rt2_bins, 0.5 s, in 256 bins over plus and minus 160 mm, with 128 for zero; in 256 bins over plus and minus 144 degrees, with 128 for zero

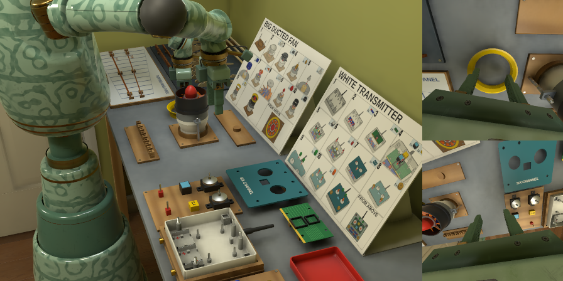R 389 -278 197, -1 0 -100, 2 -100 0, 48. L 397 90 46, -1 -1 -100, -21 -98 1, 57. Base. Camera 1 -1579 859, 24 84 -49, 95 -29 -3

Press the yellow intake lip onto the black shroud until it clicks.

0 128 128 128 128 128 128 144 126 128 112 128 128 127 125 128 128 128
